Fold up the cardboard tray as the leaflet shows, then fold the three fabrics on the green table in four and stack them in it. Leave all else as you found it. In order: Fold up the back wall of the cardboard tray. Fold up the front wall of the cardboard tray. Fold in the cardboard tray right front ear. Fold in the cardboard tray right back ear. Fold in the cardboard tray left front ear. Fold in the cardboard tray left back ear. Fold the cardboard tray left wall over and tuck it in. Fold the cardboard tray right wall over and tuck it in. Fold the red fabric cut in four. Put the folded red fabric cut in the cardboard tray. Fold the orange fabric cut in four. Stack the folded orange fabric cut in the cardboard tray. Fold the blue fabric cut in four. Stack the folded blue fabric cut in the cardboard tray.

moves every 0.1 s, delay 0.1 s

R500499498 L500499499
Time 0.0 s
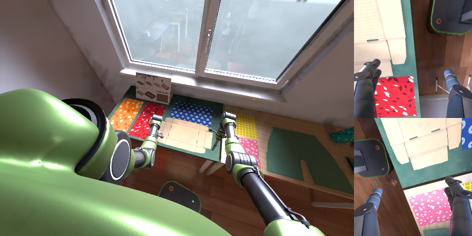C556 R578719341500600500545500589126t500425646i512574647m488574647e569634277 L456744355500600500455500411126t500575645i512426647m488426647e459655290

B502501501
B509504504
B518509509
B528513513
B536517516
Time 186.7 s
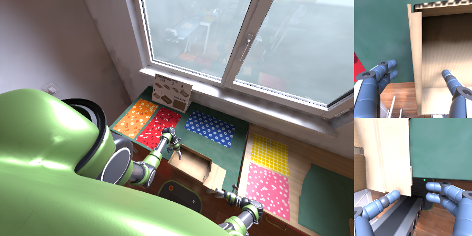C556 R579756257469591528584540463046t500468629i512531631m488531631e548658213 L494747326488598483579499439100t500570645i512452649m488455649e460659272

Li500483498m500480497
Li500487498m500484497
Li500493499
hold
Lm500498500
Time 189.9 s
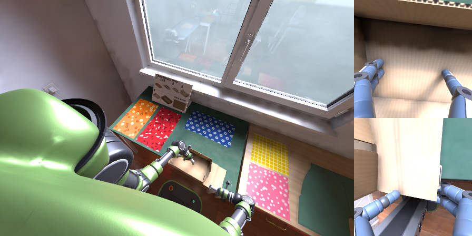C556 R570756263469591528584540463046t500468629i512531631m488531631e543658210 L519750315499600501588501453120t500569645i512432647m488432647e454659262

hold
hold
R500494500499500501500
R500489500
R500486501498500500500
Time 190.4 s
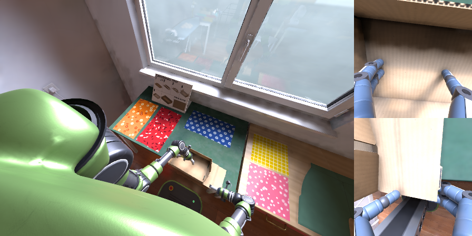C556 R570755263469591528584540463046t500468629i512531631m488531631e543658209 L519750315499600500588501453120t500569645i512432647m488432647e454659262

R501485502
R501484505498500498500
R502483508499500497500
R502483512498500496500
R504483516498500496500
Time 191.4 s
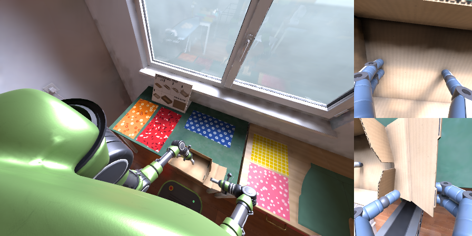C556 R572743272477595523586531460047t500468629i512533631m488531631e540657204 L519750315499600501589501454120t500569645i512432647m488432647e454659262

R500499502
hold
Ri500496499
R500498504499500499500
R499494511498500497500
R499490517498500496500i500496498
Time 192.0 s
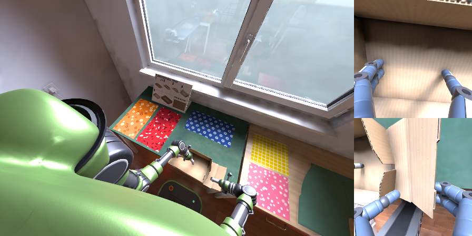C556 R572742273477595523586530460047t500468629i512532631m488531631e541657204 L519750315499600501589501454120t500569645i512432647m488432647e454659262

R498487521498500495500
R499486521498501495500
R498486521497501494500
R498487520497501494500
R496487520497500494500
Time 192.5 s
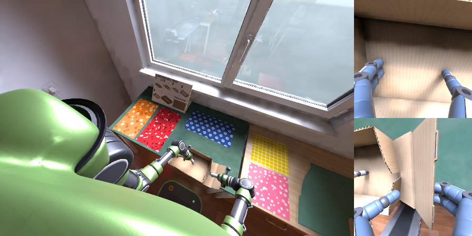C556 R572738280485597519588522458046t500468629i512531630m488531631e544657201 L519750315499600501589501454120t500569645i512432647m488432647e454659262

R495488519498500495500
R493488517498500495500
R493491513498500496500
Ri500496499
hold
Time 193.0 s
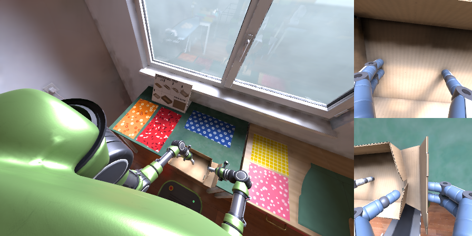C556 R570733287492598516589514457047t500468629i512531630m488531631e546657200 L519750315499600501589501454120t500569645i512432647m488432647e454659262

hold
R500499501
hold
Ri500497500
R501502500498500500500
R503504499496500501500
R505506498495500501500
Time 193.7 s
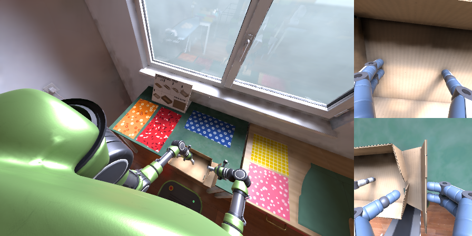C556 R570733287492599515589514456046t500468629i512531631m488531631e547657201 L519750315499600501589501454120t500569645i512432647m488432647e454659262

R505507498494500502500
R505508497494500502500
R504507497494500502500
R503505498
hold
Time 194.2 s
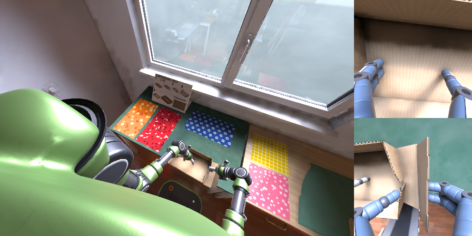C556 R572736286489599507589512455046t500468629i512530631m488531631e549658205 L519750315499600500589501454120t500569645i512432647m488432647e454659262

R500501500499500500500i500498500
hold
hold
Rt500506506i500492504m500492504
Rt500508507
Rt500508507i500492504m500492504
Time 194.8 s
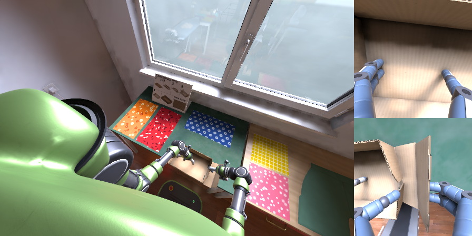C556 R572736285489599506589512455042t500470632i512529633m488529633e549658205 L519750315499600500589501454120t500569645i512432647m488432647e454659262

Rt500508506i500492504m500492504
Rt500509506i500491504m500491504
Rt500509505i500491503m500491503
Rt500509505i500491503m500491503
Rt500512502i500491503m500491503
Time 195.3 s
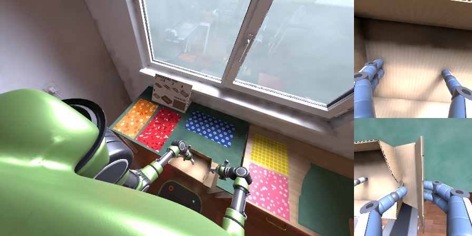C556 R572736285489599506589512455019t500484642i512520640m488519640e549658205 L519750315499600501589501454120t500569645i512432647m488432647e454659262

Rt500515499i500491502m500491502
Rt500513497i500491502m500491502
hold
hold
Rt500505499i500485496m500485496
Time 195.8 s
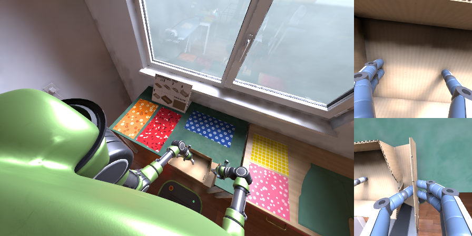C556 R572736285489599506589512455000t500496642i512514644m488513644e549658205 L519750315499600501589501454120t500569645i512432647m488432647e454659262

Rt500508497i500485495m500485495
Rt500512496
Rt500517492
Rt500520489
R497501502498500496500t500523486
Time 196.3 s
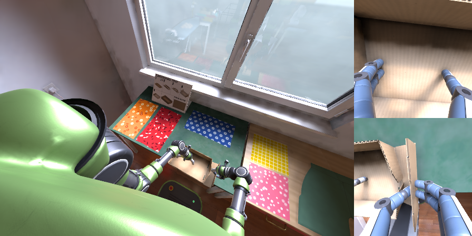C556 R572736285490599506589512455000t500496644i512511644m488511644e549658205 L519750315499600501589501454120t500569645i512432647m488432647e454659262

R496501502496500493500
R495501503495500489500
R495501503494500489500
R494502503494500488500
R494503503493500487500
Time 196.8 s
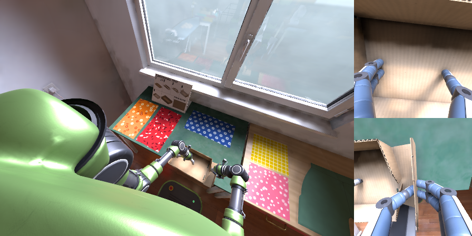C556 R571736286503600499589497455000t500499643i512513645m488513645e550658204 L519750315499600501589501454120t500569645i512432647m488432647e454659262

R494504503493500487500
R494504504493500487500
R493505504493500486500
R493506504493500486500
R493506504493500485500
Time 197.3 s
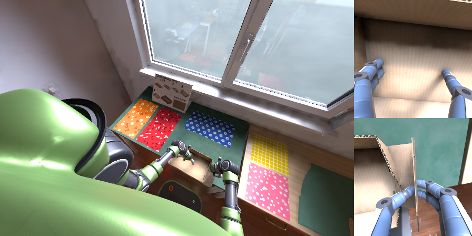C556 R569737287523597488586474456000t500499643i512514645m488513645e554658205 L519750315499600501589501454120t500569645i512432647m488432647e454659262

R493506504493500486500
R493505504493500486500
R493505504494500487500
R493505503494500487500
R493504503494500487500
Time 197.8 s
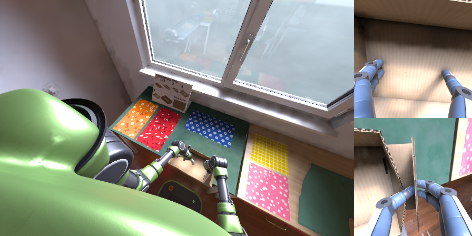C556 R568739288540589480580455460000t500499643i512514645m488513645e556659210 L519750315499600500589501454120t500569645i512432647m488432647e454659262

R493499503495500489500
R493493503496500492500
R493488503
R493487503
R495489503
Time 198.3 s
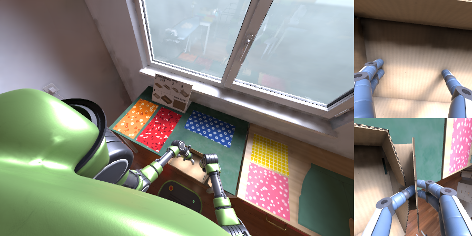C556 R566737288551582474573443463000t500499643i512514645m488513645e556659213 L519750314499600500588501453120t500569645i512432647m488432647e454659261

Lt500499500i500501500m500501500
L499508499500500500500
Lt500498501i500502500m500502500
Li500503500m500503500
Lt500499501i500505501m500506501
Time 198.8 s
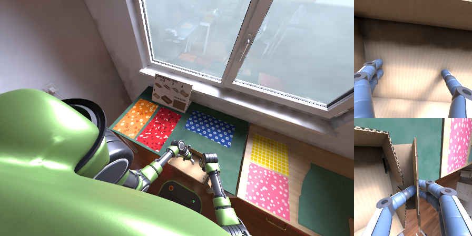C556 R565735289551582474573443463000t500500643i512514646m488514645e556659213 L519750314500600500589500453121t500568645i512431646m488431646e454659262

Li500507502m500507502
L499507499
R499499501
R498496502
R496492503
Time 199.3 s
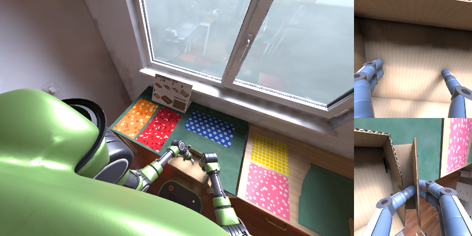C556 R565735289551582474573443463000t500500643i512514646m488514645e557659213 L519750314500600500588500453121t500569646i512432646m488431646e454659262

R495489503
R494489504
R493490504
R493491504
R495493503
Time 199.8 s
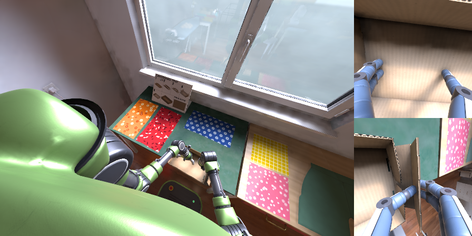C556 R563731290551582475573443463000t500500642i512514646m488514645e557659214 L519750314500600500588500453121t500569646i512432646m488432646e454659262

hold
hold
hold
R496494502501500503500
R493489504503500506500
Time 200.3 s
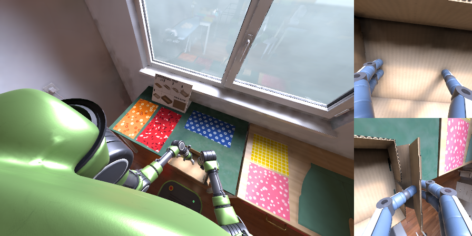C556 R562730291550583475574444463000t500500642i512514646m488514645e557659214 L519750314500600500588500453121t500569646i512432646m488432646e454659262

R490487506504500508500
R487489506505500509500
R486491507504500508500 Lt500499500i500501501m500501501
R487493507504500508500 Li500502502m500502502
R490492505 Lt500498500i500503503m500504503
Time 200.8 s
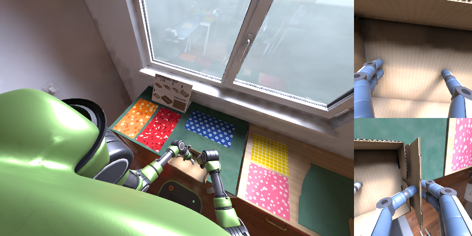C556 R556727293539590480580456459000t500500642i512514646m488514646e557659212 L519750314501600500588499453121t500568645i512431646m488431646e454659261

Li500505503m500505503
Li500506503m500507503
Lt500499501i500508502m500509502
hold
R498497501
Rt500501498i500506499m500505499
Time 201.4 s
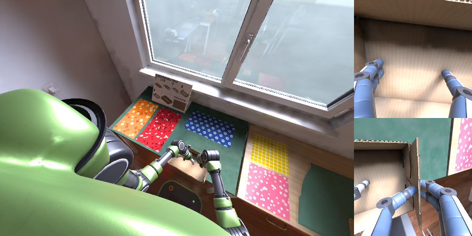C556 R556726294538591481581458459000t500500642i512514646m488514646e557659212 L519749314501600500588499453120t500569645i512432647m488432647e454659261

Rt500484502i500512499m500511499
Rt500486500i500510498m500509497
Rt500485501i500512499m500509497 Lt500499500i500501499m500501499
R500503500t500481502i500514500m500511498
Rt500482502i500510501m500515500 Li500501498
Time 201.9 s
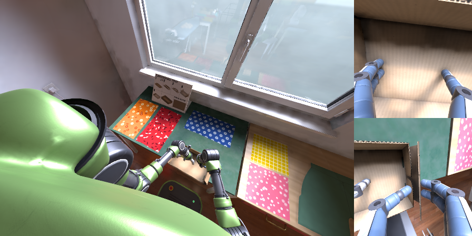C556 R555725294538591481581458459023t500485643i512527644m488525643e557659212 L519750315499600501589501454120t500569645i512432646m488432646e454659262

R501502500t500487502m500520502 Lt500500501i500502499m500502500
Rt500495501i500501501m500519501 Li500504501m500503502
Ri500499501m500507502 Li500504503m500505503
Ri500498501m500495501
Ri500496501m500489501
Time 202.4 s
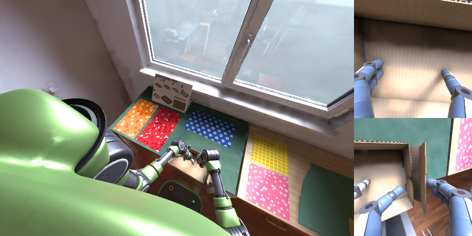C556 R555726294538591481581457459053t500471645i512535646m488546645e557659212 L519750315500600500589500454119t500568646i512432646m488431646e454659262

Ri500496501 Lt500500499i500501501m500502501
Ri500496500m500494500 Lt500501499m500503501
hold
Ri500499498 Lt500501499m500504501
Ri500501498 Li500501501m500505501
